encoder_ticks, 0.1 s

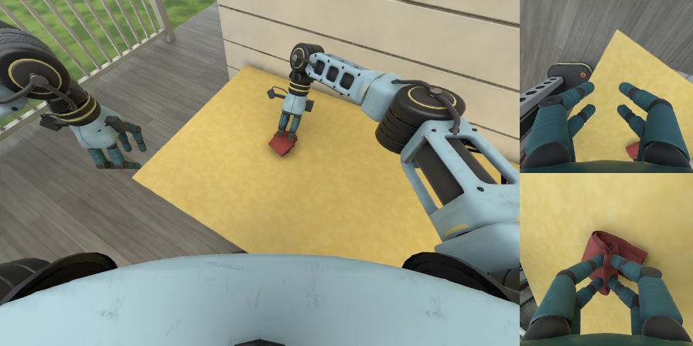R joints 81 11 -93 43 -73 94 -126, 528 -90 851, -37 15 -92, 85 -34 -40, 4, tips 19 -8 132, 19 11 131, -19 8 131, -19 -11 132. L joints 110 84 -103 129 -84 94 46, 362 309 970, 0 0 -100, 100 0 0, 32, tips 18 25 131, 19 -24 131, -19 -24 131, -19 24 131. Torso joints 663. Base. Head 0 62. Camera 118 2 1344, 47 0 -88, 0 -100 0
2971,2176,986,2543,1212,3119,611,4,19,-8,132,19,11,131,-19,8,131,-19,-11,132,3304,2998,878,3521,1095,3118,2571,32,18,25,131,19,-24,131,-19,-24,131,-19,24,131,663,0,0,2048,2047,2753

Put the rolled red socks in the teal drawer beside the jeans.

2992,2236,965,2678,1158,3041,698,34,19,-27,131,19,27,131,-19,27,131,-19,-27,131,3304,2998,878,3521,1095,3118,2571,33,18,24,132,19,-24,131,-19,-25,131,-19,24,132,663,0,0,2048,2047,2753
